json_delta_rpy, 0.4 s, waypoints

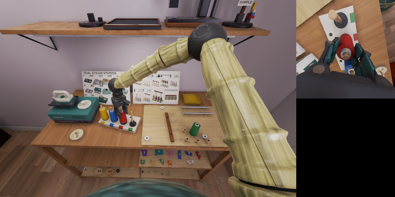R 662 228 137, -1 1 -100, -74 68 1, 44. Base. Camera 134 5 742, 75 5 -66, 6 -100 0

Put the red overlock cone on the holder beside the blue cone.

{"arm": {"position": {"x": 0.5, "y": 0.2, "z": -15.3}, "grip": 0.57}}
